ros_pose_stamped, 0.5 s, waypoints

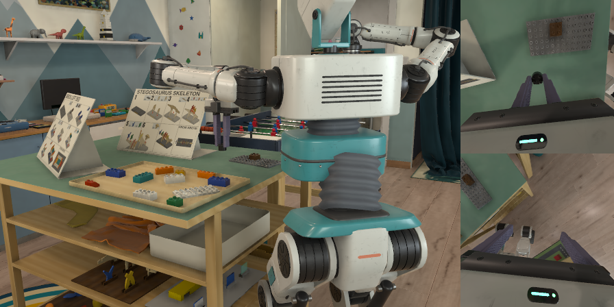R 369 -218 232, 0 0 -100, -2 -100 0, 128. L 477 241 83, 0 1 -100, -76 -65 0, 29. Base. Camera -1087 533 394, 96 -20 -22, -21 -98 -2
right_pose: {position: {x: 0.3693, y: -0.2182, z: 0.2322}, orientation: {x: -1.000, y: 0.011, z: -0.002, w: 0.001}}
right_gripper: {position: 0.1280}
left_pose: {position: {x: 0.4771, y: 0.2411, z: 0.0827}, orientation: {x: -0.907, y: 0.421, z: 0.003, w: 0.002}}
left_gripper: {position: 0.0293}
base: {forward: 0.0000, left: 0.0000, turn_left: 0.000}

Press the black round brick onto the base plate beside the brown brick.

right_pose: {position: {x: 0.3693, y: -0.2183, z: 0.2322}, orientation: {x: -1.000, y: 0.011, z: -0.002, w: 0.001}}
left_pose: {position: {x: 0.4701, y: 0.1519, z: 0.0681}, orientation: {x: -0.900, y: 0.436, z: -0.001, w: 0.000}}
left_gripper: {position: 0.0192}
base: {forward: -0.0002, left: 0.0000, turn_left: 0.000}
